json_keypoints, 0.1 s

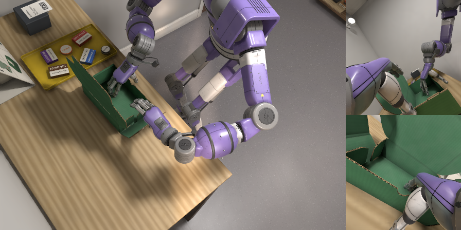R 450 38 18, -2 0 -100, 97 23 -2, 96, tips 16 -12 123, 21 104 125, 4 107 125, -12 107 122. L 467 259 162, 18 -66 -73, -20 70 -68, 92, tips 15 6 125, 21 -101 125, 4 -101 125, -13 -102 122. Base. Camera 758 766 1201, -32 -39 -87, -88 45 13
{"right": {"points": [453.1, 38.3, 138.0, 393.7, 24.8, 19.4, 506.7, 51.0, 16.6], "thumb": [15.5, -11.8, 123.1], "index": [20.6, 104.5, 124.6], "middle": [4.1, 106.6, 124.7], "ring": [-12.3, 106.7, 121.9]}, "left": {"points": [444.4, 338.0, 250.2, 455.2, 298.7, 124.1, 477.9, 219.7, 200.9], "thumb": [14.9, 6.4, 124.6], "index": [20.6, -100.8, 124.9], "middle": [3.8, -101.4, 125.1], "ring": [-12.6, -101.8, 121.7]}, "base": [0.0, 0.0, 0.000]}

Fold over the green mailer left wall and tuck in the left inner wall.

{"right": {"points": [455.0, 38.7, 128.4, 390.5, 23.9, 12.8, 503.1, 50.6, 4.7], "thumb": [15.2, -11.6, 123.3], "index": [20.6, 106.3, 124.4], "middle": [6.1, 101.4, 127.7], "ring": [-12.2, 106.7, 121.9]}, "left": {"points": [436.6, 381.6, 240.9, 447.2, 340.2, 115.2, 470.2, 261.9, 194.2], "thumb": [14.9, 7.5, 124.5], "index": [20.6, -100.7, 124.9], "middle": [3.8, -101.6, 125.0], "ring": [-12.5, -101.1, 121.6]}, "base": [-0.1, 0.1, 0.000]}
